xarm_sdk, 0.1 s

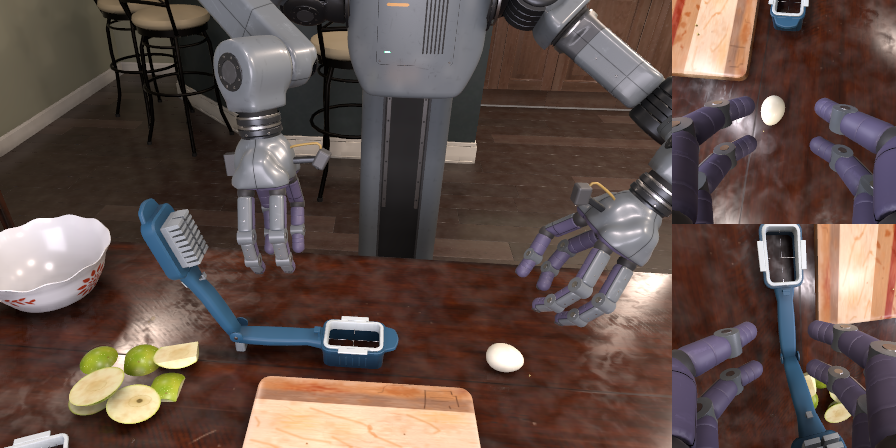R 638 -201 167, 20 11 -97, 98 -4 20, 49, tips 22 -35 176, 22 33 175, -22 33 175, -22 -33 175. L 648 190 133, 7 -56 -82, -100 -9 -3, 58, tips 22 39 176, 22 -38 176, -22 -38 176, -22 38 176. Camera 1250 -52 624, -83 -9 -55, -10 99 0
right.set_servo_cartesian([638.2, -200.7, 166.8, 168.7, -6.8, 89.2])
right.set_gripper_position(276)
right.move_thumb(22.1, -35.3, 175.8)
right.move_index(22.1, 33.0, 175.5)
right.move_middle(-22.1, 33.0, 175.5)
right.move_ring(-22.1, -33.0, 175.5)
left.set_servo_cartesian([647.5, 189.6, 133.0, -178.1, -34.4, -85.9])
left.set_gripper_position(325)
left.move_thumb(22.1, 38.9, 175.7)
left.move_index(22.1, -38.2, 175.6)
left.move_middle(-22.1, -38.2, 175.6)
left.move_ring(-22.1, 38.1, 175.6)

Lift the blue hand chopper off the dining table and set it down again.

right.set_servo_cartesian([653.0, -200.4, 123.5, 169.6, -1.2, 90.7])
right.set_gripper_position(284)
right.move_thumb(22.1, -35.1, 176.3)
right.move_index(22.1, 34.6, 175.7)
right.move_middle(-22.1, 34.6, 175.7)
right.move_ring(-22.1, -34.6, 175.7)
left.set_servo_cartesian([668.1, 177.2, 107.4, -179.5, -32.0, -90.1])
left.set_gripper_position(328)
left.move_thumb(22.1, 38.4, 175.5)
left.move_index(22.1, -39.4, 175.5)
left.move_middle(-22.1, -39.4, 175.5)
left.move_ring(-22.1, 39.4, 175.5)
